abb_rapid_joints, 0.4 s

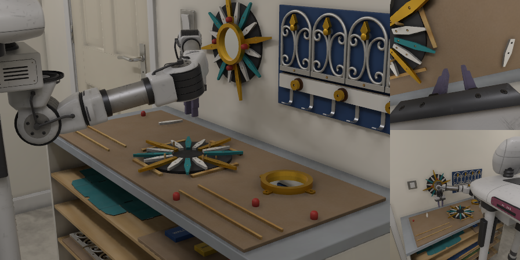R joints 17 100 -84 85 -80 97 -118, 748 249 87, -1 -1 -100, -12 99 -1, 30. Torso joints 575. Base. Camera 9 -1400 569, 40 87 -29, 91 -42 -3
MoveAbsJ [16.9,100.1,-84.0,84.5,-80.1,97.4,-118.0], vmax, fine, tool0;
g_MoveTo 29.8;
Set_torso [574.6];
Set_base [0.0,0.0,0.0];

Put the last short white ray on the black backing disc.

MoveAbsJ [1.4,100.0,-87.0,71.6,-81.1,96.1,-107.1], vmax, fine, tool0;
Set_base [0.1,-0.1,0.0];
